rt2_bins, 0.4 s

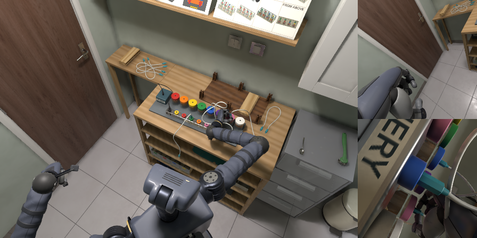R 451 -664 969, -19 -96 -18, 98 -20 2, 3, tips 15 35 105, 18 60 109, 7 45 62, -10 43 56, -22 42 51. L 420 321 1229, 0 1 -100, -100 0 0, 15, tips 17 -26 106, 17 -68 108, 7 -44 74, -10 -41 66, -21 -39 60. Base. Camera -181 58 2204, 51 -27 -81, -50 -87 -3

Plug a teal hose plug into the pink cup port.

0 118 169 139 130 129 132 210 129 121 129 127 136 126 128 127 133 128 126 133 128 126 132 128 128 128 128 128 128 215 128 128 128 128 128 128 128 128 128 128 128 128 128 128 128 128 128 128
